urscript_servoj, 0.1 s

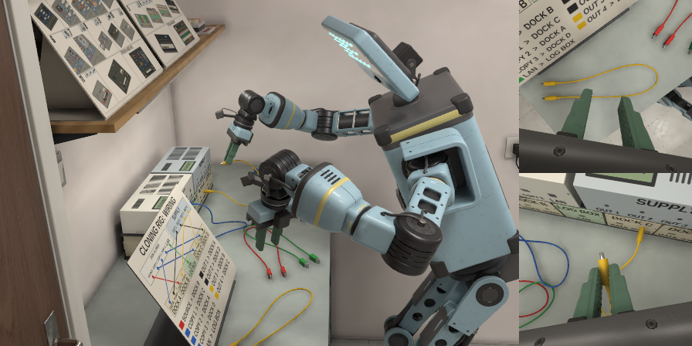R joints 91 37 -46 86 62 -91 12, 644 -249 180, 40 18 -90, 40 -92 0, 11. L joints 95 80 -52 111 100 -94 -16, 439 407 224, 19 -22 -96, -75 -67 0, 33. Torso joints 439. Base. Camera 277 1650 900, 13 -92 -37, -99 -12 -5
servoj([1.5834, 0.6382, -0.8089, 1.4993, 1.0839, -1.5923, 0.2076]) # right
rq_move(230) # right
servoj([1.6547, 1.3957, -0.9072, 1.9411, 1.7380, -1.6328, -0.2827]) # left
rq_move(179) # left
set_torso([0.439])
set_base([0.000, 0.000, 0.0000])

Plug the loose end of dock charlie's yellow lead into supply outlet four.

servoj([1.5623, 0.7106, -0.7752, 1.4782, 1.0451, -1.5782, 0.2599]) # right
rq_move(236) # right
servoj([1.6550, 1.3950, -0.9074, 1.9414, 1.7372, -1.6334, -0.2818]) # left
